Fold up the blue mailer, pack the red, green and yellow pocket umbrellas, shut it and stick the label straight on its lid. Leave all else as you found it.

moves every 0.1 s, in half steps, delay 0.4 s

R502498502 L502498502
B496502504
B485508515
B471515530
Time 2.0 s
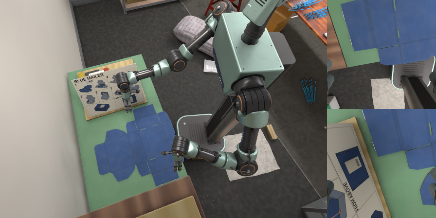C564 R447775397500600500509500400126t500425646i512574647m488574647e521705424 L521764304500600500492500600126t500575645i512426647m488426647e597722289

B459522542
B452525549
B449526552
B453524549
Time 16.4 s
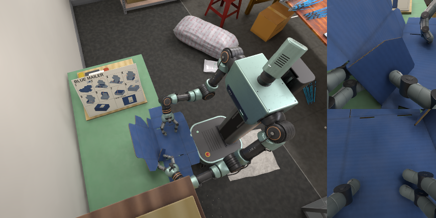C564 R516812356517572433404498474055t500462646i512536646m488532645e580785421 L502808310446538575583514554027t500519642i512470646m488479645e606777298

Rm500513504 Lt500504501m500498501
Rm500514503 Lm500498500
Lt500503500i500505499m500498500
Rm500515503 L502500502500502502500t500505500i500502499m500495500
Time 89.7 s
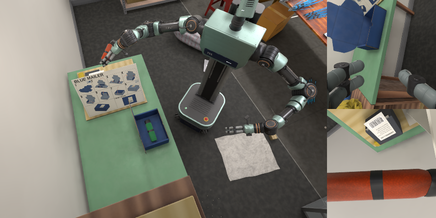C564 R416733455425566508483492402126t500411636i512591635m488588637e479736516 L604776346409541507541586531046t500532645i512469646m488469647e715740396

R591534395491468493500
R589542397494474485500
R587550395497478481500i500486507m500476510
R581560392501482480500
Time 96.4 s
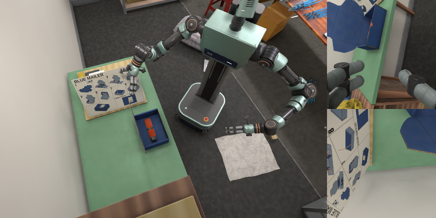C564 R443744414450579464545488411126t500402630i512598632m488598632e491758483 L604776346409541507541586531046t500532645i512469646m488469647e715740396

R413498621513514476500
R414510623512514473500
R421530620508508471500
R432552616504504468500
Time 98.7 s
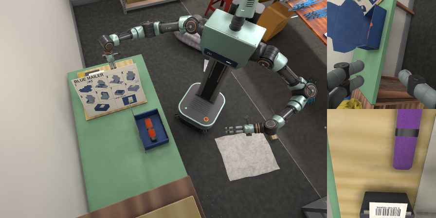C564 R407786475492600497542500409126t500402630i512598632m488598632e480738518 L604776346409541507541586531046t500532645i512469646m488469647e715740396

hold
B504498499
B512494497
B523489495
B534484493
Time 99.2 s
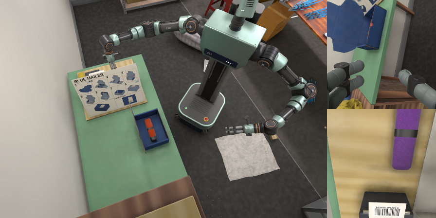C564 R408786475492600497542500409126t500402630i512598632m488598632e480738518 L604776346409541507541586531046t500532645i512469646m488469647e715740396

B543479491
B551475490
B556473489
B559472488
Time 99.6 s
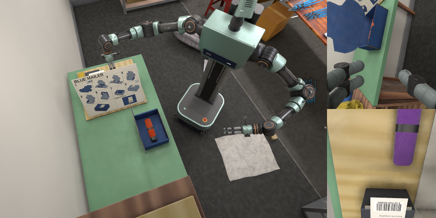C564 R404785475491600497541500409126t500402630i512598632m488598632e476738516 L599775344409541507541586530046t500532645i512469646m488469647e710741392

B559471487
B557472487
B554473488
B548476490
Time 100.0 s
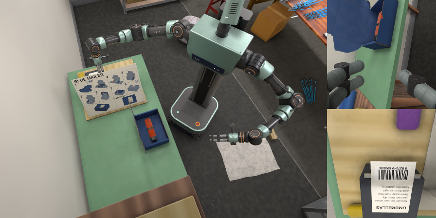C564 R384786468492600497539500408126t500402630i512598632m488598632e457738508 L575776332409541510542586529046t500532645i512469646m488469647e688741377

B541480492
B532485493
B521490495
B510495498
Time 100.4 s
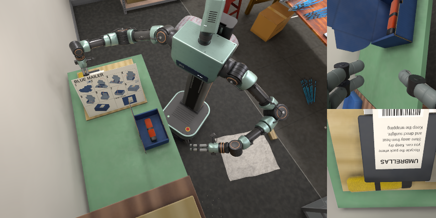C564 R359786462492600497535500406126t500402630i512598632m488598632e435738500 L545776319410541514543586528046t500532645i512469646m488469647e660740360

hold
hold
hold
hold
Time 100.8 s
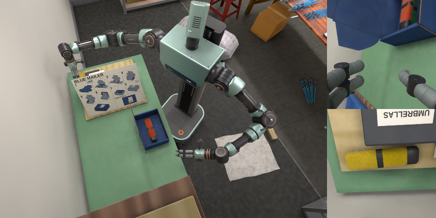C564 R345787459492600498533500406126t500402630i512598632m488598632e422737495 L528776312410541516544586527046t500532645i512469646m488469647e644740350

hold
hold
hold
hold
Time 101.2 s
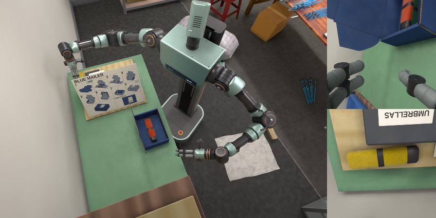C564 R346786459491600497533500406126t500402630i512598632m488598632e421738495 L529776312410541515544586527046t500532645i512469646m488469647e644740350

hold
R504512501500498498500t500499498i500501499m500501499
R506530503500496498500t500496496i500504497m500504497
R508550503501494496500
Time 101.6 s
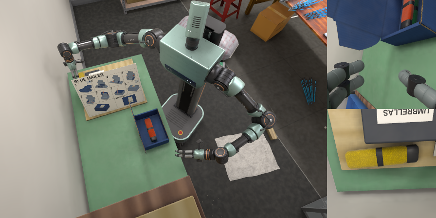C564 R345786459492600497533500406126t500402630i512598632m488598632e421738495 L528776312410541515544586527046t500532645i512469646m488469647e644740350

R510564503501494496500
R506572501501496496500
R504570501
R502560500
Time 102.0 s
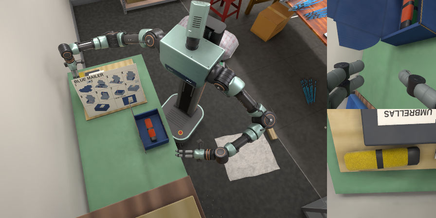C564 R345789459493600498535500406126t500401628i512599631m488599631e421739494 L528776312410541515544586527046t500532645i512469646m488469647e644740350

R502548502
R502536502
R502526500
R502512500
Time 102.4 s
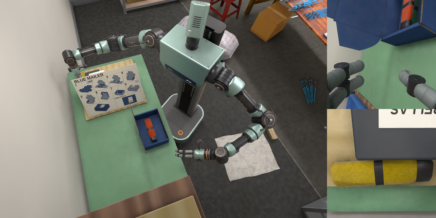C564 R347804459496600498537499407126t500398626i512602629m488601629e423745490 L528776312410541515544586527046t500532645i512469646m488469647e644740350

R502502500
hold
hold
Rt500504504i500495503m500495503
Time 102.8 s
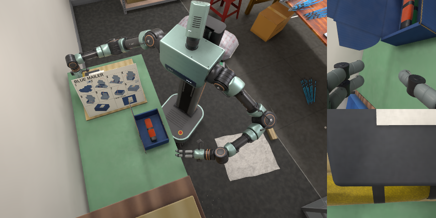C564 R347813459496600498537500407126t500398626i512602629m488601629e424748487 L528776312410541515544586527046t500532645i512469646m488469647e644740350

Rt500512510i500487508m500487508
Rt500512510i500487508m500487508
Rt500513510i500487508m500488508
Rt500505504i500501499m500501499
R502500502t500508504i500496502m500496502
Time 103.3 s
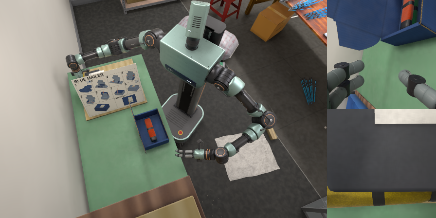C564 R347814459495600498537500407126t500399626i512601629m488601630e424749487 L528776312410541515544586527046t500532645i512469646m488469647e644740350

Rt500517508i500489506m500488506
R502500500500498500500t500524511i500480510m500479510
R502498500t500523510i500480510
R502492500t500523511i500479510m500479510
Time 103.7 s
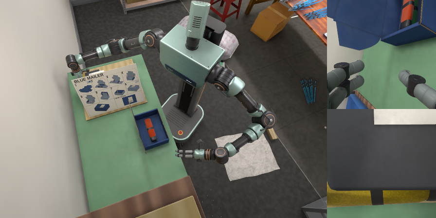C564 R347813459495600498537500407126t500408635i512592635m488593635e424749487 L528776312410541515544586527046t500532645i512469646m488469647e644740350

R502484500t500523510
R500464502
R499442504m500480509
R501420506
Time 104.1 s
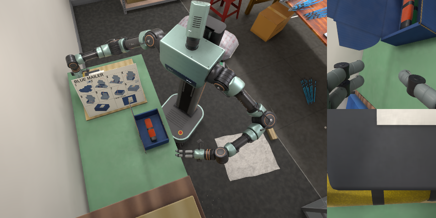C564 R347813459496600498538500407126t500411636i512591635m488591636e424749487 L528776312410541515544586527046t500532645i512469646m488469647e644740350

R501404506
R499390508
R499384508
R501392508
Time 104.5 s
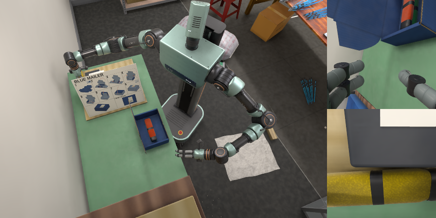C564 R346805459495600498538500408126t500411636i512590636m488590636e423746490 L528776312410541515544586527046t500532645i512469646m488469647e644740350

R501408506
R501440504
R501468504
R502488502
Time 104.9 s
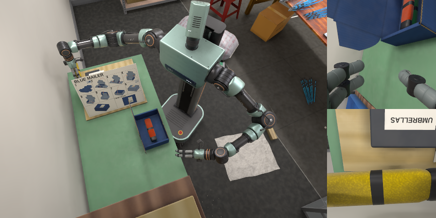C564 R346782461495600498538500408126t500411636i512590636m488590636e421737494 L528776312410541515544586527046t500532645i512469646m488469647e644740350

hold
hold
hold
hold
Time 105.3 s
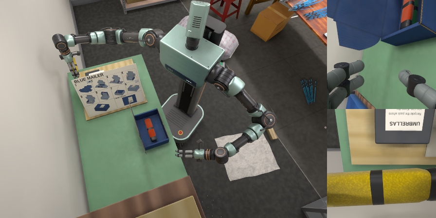C564 R346771462495600498538500408126t500411636i512590636m488590636e419732495 L528776312410541515544586527046t500532645i512469646m488469647e644740350

hold
hold
R504498501
Rt500522510i500479509m500479509
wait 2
R502494502 L502496500
R502484502e500488500 L502486500e498490500
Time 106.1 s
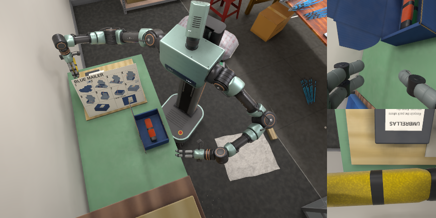C564 R346772461495600498538500408126t500411636i512590636m488590636e419732494 L528776312410541515544586527046t500532645i512469646m488469647e644740350

R504472501e500474500 L504474503e500476502
R504460501e500462500 L504462503e500464502
R504450503e498458498 L504452503e500454498
R502442502e499456496 L504444501e503442494
R502446500e499458496 L504448501e503446494
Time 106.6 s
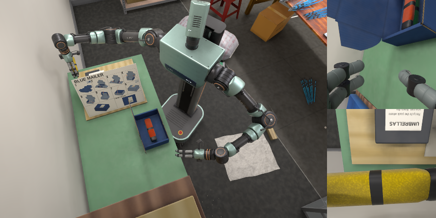C564 R346770462495600498538500408126t500409635i512589636m488589636e419731495 L528774311410541515544586527046t500532645i512469646m488469647e644739350

R502454500e498460498 L502454500e500456498
R502458500e500462500 L502460502e498466502
R504458503e500460500 L504460503e500464502
R504456503e500460500 L504458501e500462502
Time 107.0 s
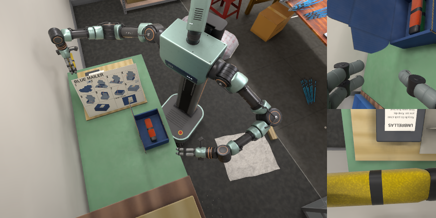C564 R346759462495600498538500408126t500409635i512589636m488589636e419722495 L528763312410541516544586527046t500532645i512469646m488469647e644729349

R502454500e500460498 L504456501e500460500
R502456500e500460498 L504458503e500462502
R504456501e500460498 L504458503e500462502
R504456503e500458500 L504456501e498462502
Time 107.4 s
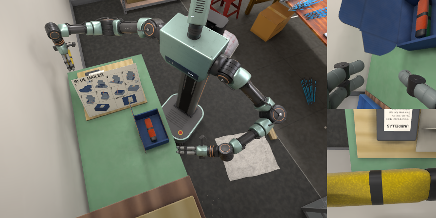C564 R346750462495600498538500408126t500409635i512589636m488589636e419713495 L528755312410541515544586527046t500532645i512469646m488469647e644719349

R504452503e500458500 L504454501e498460500
R502456502e500460498 L504456503e498462502
R502460500e500460498 L504462503e497472506
R504472501e502468500 L504474503e495486509
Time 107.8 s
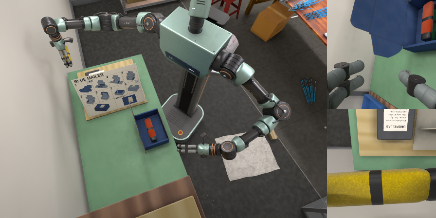C564 R346741461495600498538500408126t500409635i512589636m488589636e419704494 L528746312410541516544586527046t500532645i512469646m488469647e644710349

R504484501 L502486500
hold
hold
hold
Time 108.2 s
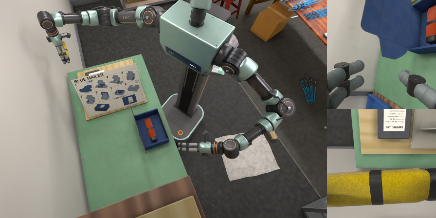C564 R346733462495600498538500408126t500409635i512589636m488589636e419695495 L528737312410541516544586527046t500532645i512469646m488469647e644702349

hold
L504496503
B500504499
Ri500482509 B501514498
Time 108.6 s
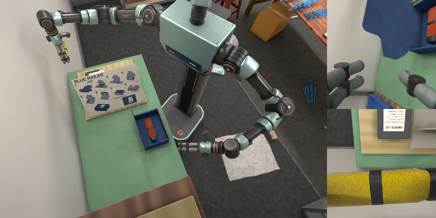C564 R346732461496600498538500408126t500409635i512589636m488589636e419693495 L528737311410541515544586527046t500532645i512469646m488469647e643701350

B501527497
B501540496
B502550494
B503558493
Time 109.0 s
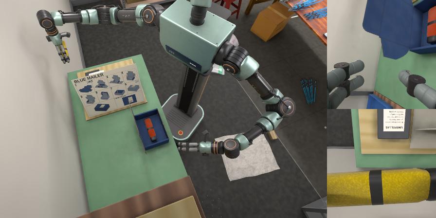C564 R346733462496600498538500408126t500409635i512589636m488589636e419693494 L528736311410541516544586527046t500532645i512469646m488469647e644701350

B503563493
B503565492
B503563492
B503560493
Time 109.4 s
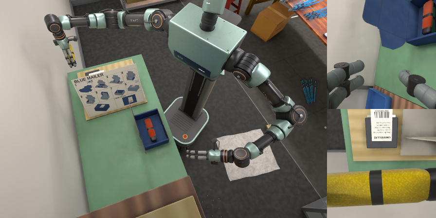C564 R360732453495600498537500407126t500409635i512589636m488589636e432693486 L540736300410541517544586526046t500532645i512469646m488469647e654701339

B502553494
B502544495
B501534496
B501522497
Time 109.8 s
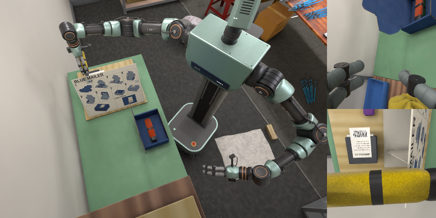C564 R382732439495600498535500406126t500409635i512589636m488589636e454693471 L558736282411541519545586525046t500532645i512469646m488469647e673701318

B500510498
hold
hold
hold
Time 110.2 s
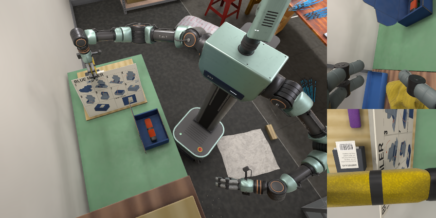C564 R396732429495600499533500406126t500410635i512589636m488589636e469693460 L570737270411541520545586525046t500532645i512469646m488469647e686701303

hold
hold
R521498493504496501500
R538508487510490499500
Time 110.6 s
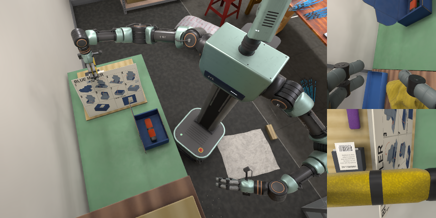C564 R396733430495600498533500406126t500409635i512589636m488589636e471693458 L569736270411541520545586524046t500532645i512469646m488469647e687701302

R564522476519480497500
R591532466525474495500
R612542461525470495500
R620548462521472493500
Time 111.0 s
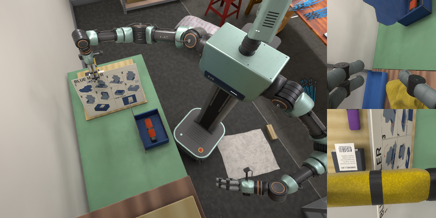C564 R399733428495600500535502406126t500409635i512589636m488589636e472693459 L570736269411541520545586524046t500532645i512469646m488469647e687701302

R625554469516474488500
R622558476510480485500
R620564478504488484500
R615566473498496486500
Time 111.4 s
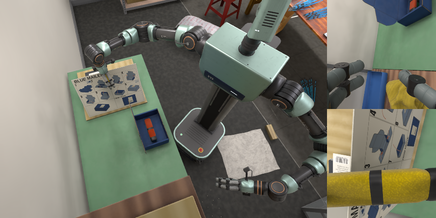C564 R418741421497598517553516417126t500410635i512589636m488589636e476695466 L570736270411541520545586524046t500532645i512469646m488469647e688701302

R605570454491504493500
R594568434484512500500
R582566416479516503500
R576562405477518507500
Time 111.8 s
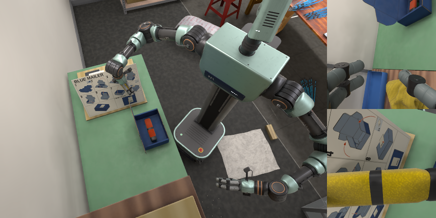C564 R444755415503597523564516425126t500410635i512589636m488589636e481700470 L570736270411541520545586524046t500532645i512469646m488469647e688701302

R566554400477518507500
R563550396479518505500
R557544395483518506500
R552540400487516504500
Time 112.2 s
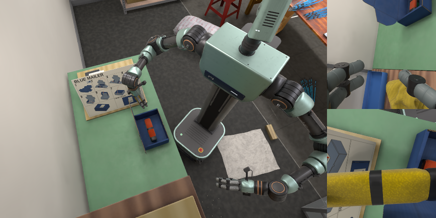C564 R463770399504599512558507419126t500409635i512589636m488589636e493720465 L570736270411541520545586524046t500532645i512469646m488469647e687701302

R549544406493516505500
R544548413499516506500
R533542436501514506500
R517530464503512506500
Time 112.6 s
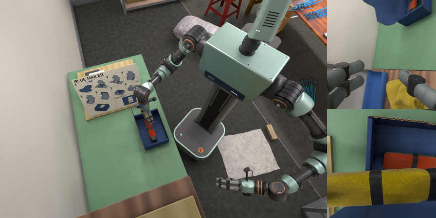C564 R475781376500600498546498411126t500409635i512589636m488589636e515743444 L570736269411541520545586524046t500532645i512469646m488469647e687701302

R508518487
hold
R499500504
hold
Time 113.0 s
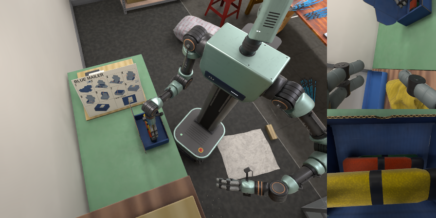C564 R483790359496600498536499407126t500410635i512589636m488589636e535749421 L570737269411541520545586525046t500532645i512469646m488469647e687701302

hold
hold
hold
R497498506
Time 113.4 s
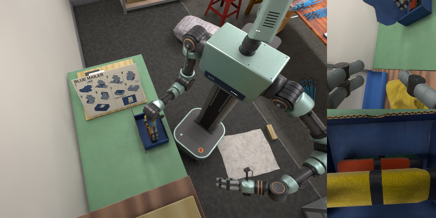C564 R483792359495600498534500406126t500410635i512589636m488589636e538749418 L570736269411541520545586524046t500532645i512469646m488469647e688701302

hold
R497498504
hold
Ri500482508m500479509
